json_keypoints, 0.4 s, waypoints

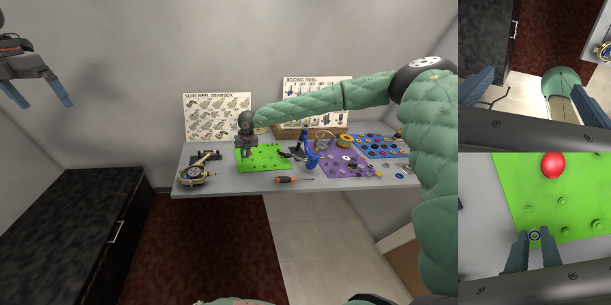R 732 -129 870, 1 -1 -100, 4 -100 1, 18. L 603 498 1233, 0 0 -100, 0 -100 0, 110. Base. Head -4 41. Camera 128 -4 1427, 75 -5 -66, -7 -100 0
{"right": {"points": [731.4, -128.6, 989.7, 731.3, -110.7, 869.6, 732.9, -148.3, 869.9]}, "left": {"points": [602.8, 498.3, 1352.9, 602.7, 433.3, 1232.9, 602.7, 563.3, 1233.0]}, "base": [0.0, 0.0, 0.000], "head": [-0.070, 0.724]}

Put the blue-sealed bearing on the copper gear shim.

{"right": {"points": [681.3, 15.8, 1013.5, 680.7, 25.7, 893.5, 681.7, 5.7, 893.5]}, "left": {"points": [602.8, 498.8, 1352.8, 602.8, 433.8, 1232.8, 602.8, 563.8, 1232.9]}}
